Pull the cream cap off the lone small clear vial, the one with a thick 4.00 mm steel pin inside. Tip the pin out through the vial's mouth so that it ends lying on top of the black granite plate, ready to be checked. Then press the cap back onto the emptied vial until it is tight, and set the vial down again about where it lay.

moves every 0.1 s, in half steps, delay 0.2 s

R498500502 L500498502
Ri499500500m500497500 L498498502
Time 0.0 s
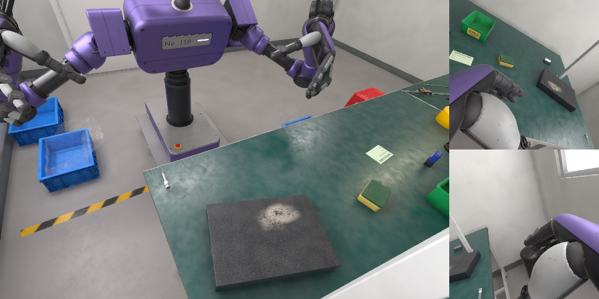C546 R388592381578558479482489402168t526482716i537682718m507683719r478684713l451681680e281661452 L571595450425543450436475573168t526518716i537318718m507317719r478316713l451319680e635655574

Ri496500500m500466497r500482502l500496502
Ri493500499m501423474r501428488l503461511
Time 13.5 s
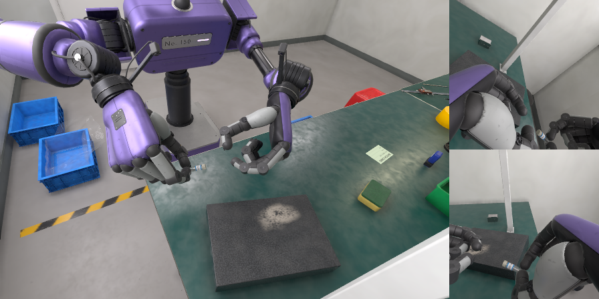C546 R483618339561579503516491402000t530567695i532596697m511579610r482576597l461574588e316571414 L508609346413533463454476585011t530444696i533391698m508424630r483430616l463432605e582644503

Li500501500m499500500
hold
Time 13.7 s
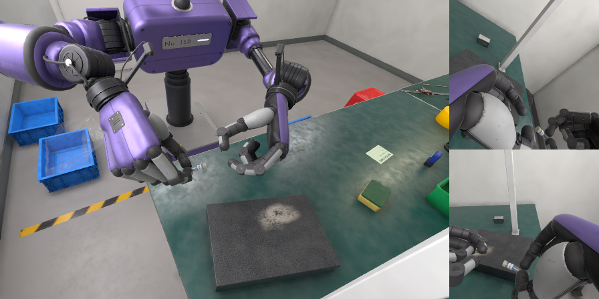C546 R484617339562578505521489403000t530567695i532596697m511579610r482576597l461574588e315573414 L507609346413533463454476585011t530444696i532391698m509424630r483430616l463432605e582644503

R500498502t501511495i502488494m500500499
Rt501507497i502492496l501500500
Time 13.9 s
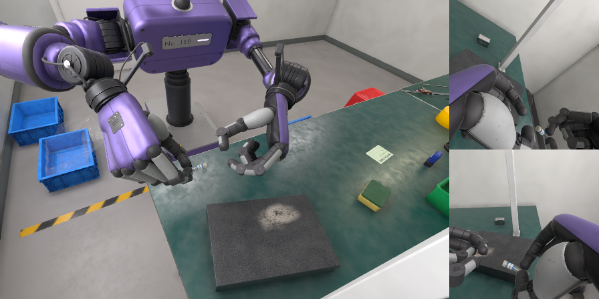C546 R484617338563577504521488403000t530567695i532596697m511579610r482576597l461574588e314573414 L507609346413533463454476585011t530444696i532391698m509424630r483430616l463432605e582644503

Rt501506498i501493497
L500498502
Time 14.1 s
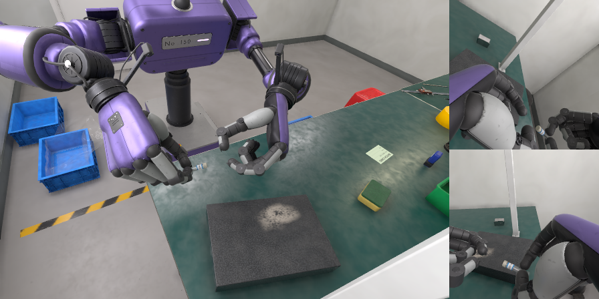C546 R484617338564577504520488403000t530567695i532596697m511579609r482576597l461574588e314573414 L507609346413533463454476585011t530444696i532391698m509424630r483430616l463432605e582644503

L500500502
hold
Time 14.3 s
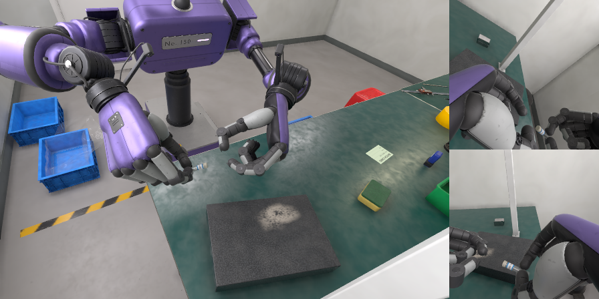C546 R484617338564577504520488403000t530567695i532596697m512579609r482576597l461574588e314573414 L507609346413533463454476585011t530444696i532391698m509424630r483430616l463432605e582644503

Li501500500
hold
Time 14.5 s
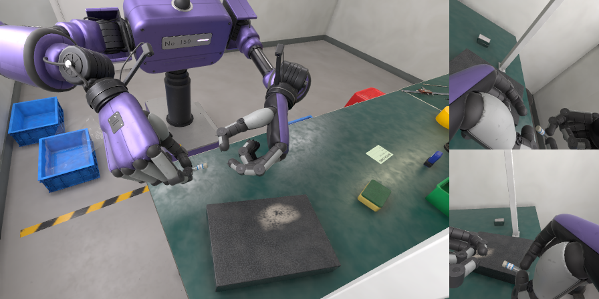C546 R484617338564577503520488403000t530567695i532596697m512579609r482576597l461574588e314573414 L507610346413533463454476585010t530444696i532391698m509424630r483430616l463432605e582645503

hold
L492500498500502500500
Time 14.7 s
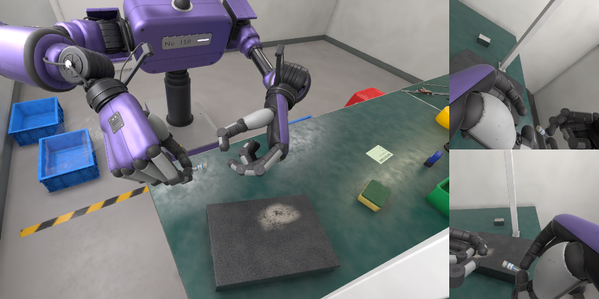C546 R484617338564577504520488403000t530567695i532596697m512579609r482576597l461574588e314573414 L507610346413533463454476585011t530444696i532391698m508424630r483430616l463432605e582645503

L486502491502506500500
L477504485504510500500i499500500
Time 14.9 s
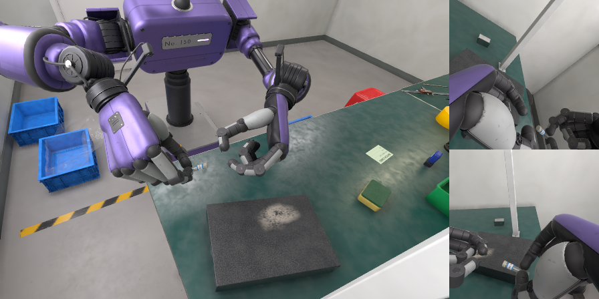C546 R484617338564577504520488403000t530567695i532596697m512579609r482576597l461574588e314573414 L507610346413533463454476585011t530444696i533391698m508424630r483430616l463432605e582645503

L469504482504512502500
L467506482504510502500m501500500e469474476
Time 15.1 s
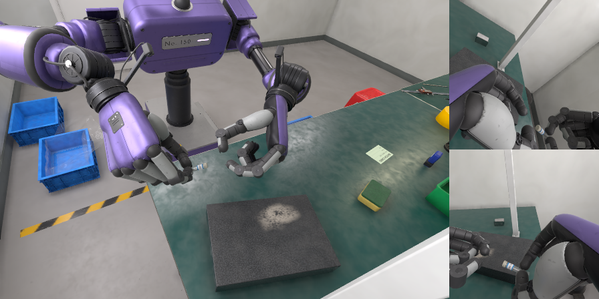C546 R484617338564577503520488403000t530567695i532596697m512579609r482576597l461574588e314573414 L506611345412533465456475586011t530444696i533391698m508424630r483430616l463432605e580644502

L469506486502506500500e483472483
L474504493500502500500e493478490
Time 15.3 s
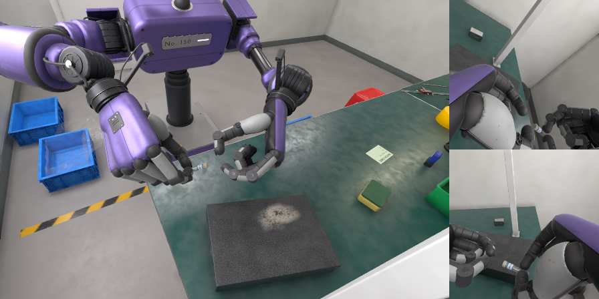C546 R484617338564577503520488403000t530567695i532596697m512579609r482576597l461574588e314573414 L502611343410533471461473588011t530444696i533391698m508424630r483430616l463432605e577641499

R498498504500498500500 L480502497e496486494
R498498502 L488502499i499500500m501500500
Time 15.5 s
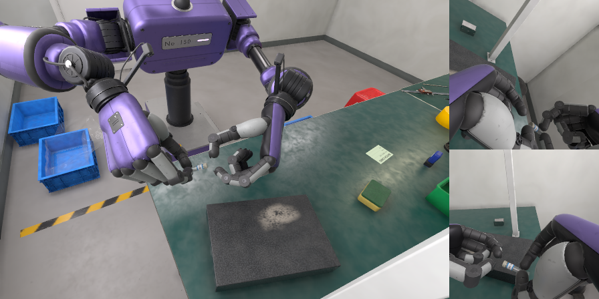C546 R484617338564577503520488403000t530567695i532596697m512579609r482576597l461574588e314573414 L499612341409532475465472589011t530444696i532391698m509424630r483430616l463432605e576638497

L492500502
L494498504
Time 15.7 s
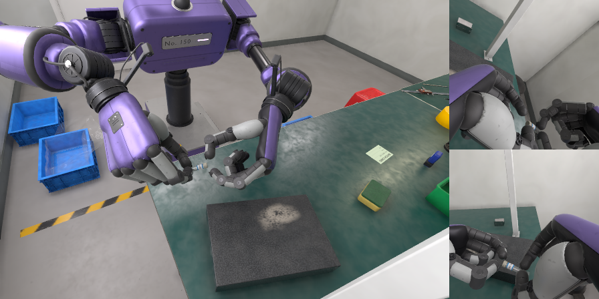C546 R484617338564577504520488403000t530567695i532596697m512579609r482576597l461574588e314573414 L496613341409532475466472590011t530444696i532391698m509424630r483430616l463432605e576636497

Li499500499
L498498502
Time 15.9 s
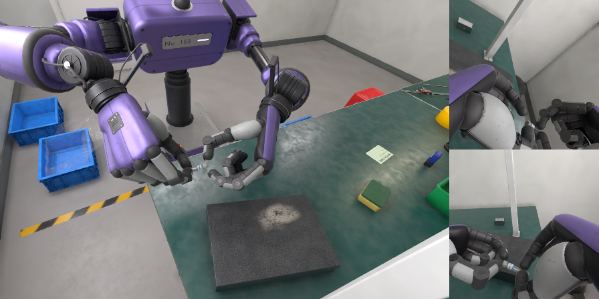C546 R484617338564577504521488403000t530567695i532596697m512579609r482576597l461574588e314573414 L496613340409533474465472589011t530444696i532391698m510424630r483430616l463432605e576636497

Li499500500
hold
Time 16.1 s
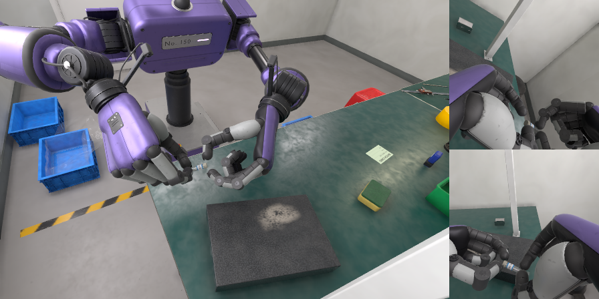C546 R484617338564577504521488403000t530567695i532596697m512579609r482576597l461574588e314573414 L495613340409532474464472589011t530444696i531391698m510424630r483430616l463432605e576636497

hold
Lt500495500i500505500
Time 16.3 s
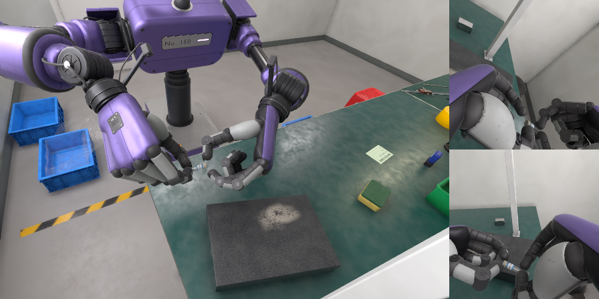C546 R484617338564577504521488403000t530567695i532596697m512579609r482576597l461574588e314573414 L495614340409533474464472589011t530444696i531391698m510424630r483430616l463432605e576636497

hold
Li500506499
Li500506499
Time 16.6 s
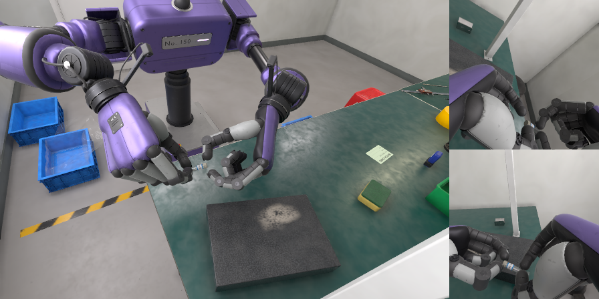C546 R484617338564577504521488403000t530567695i532596697m512579609r482576597l461574588e314573414 L495613340409533474465472589009t530443696i530392698m510424630r483430616l463432605e576636497

Lt499499500
Lt500498500i501505500m500499501
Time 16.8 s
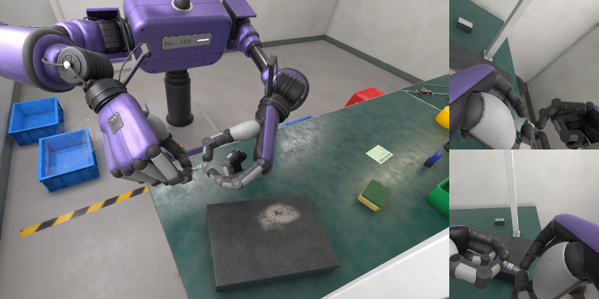C546 R484617338564577504521488403000t530567695i532596697m512579609r482576597l461574588e314573414 L495614340409533474464472589004t530440696i531395698m511425629r483430616l463432605e576636497

Lt500497500i501505500
Lt500496500i501505500m499499501
